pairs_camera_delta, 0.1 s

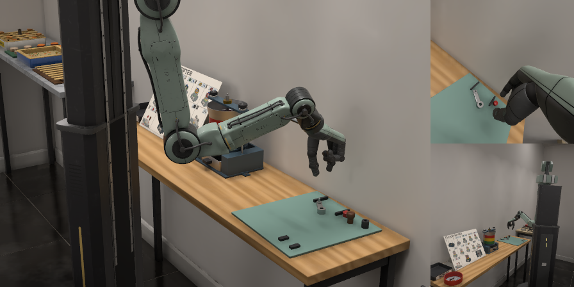R 318 72 2093, 1 94 34, 80 -21 56, 20, tips 20 29 149, 20 83 150, 8 53 90, -13 48 80. Base. Camera 966, 0 -94 -35

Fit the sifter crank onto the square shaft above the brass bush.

position x=+1 y=+7 z=+5 rotation rx=-0.5 ry=-4.0 rz=-2.0 grip=+1 thumb thumb_x=+0 thumb_y=+0 thumb_z=+0 index index_x=-1 index_y=+1 index_z=+0 middle middle_x=+0 middle_y=+0 middle_z=+0 ring ring_x=+0 ring_y=+1 ring_z=+0
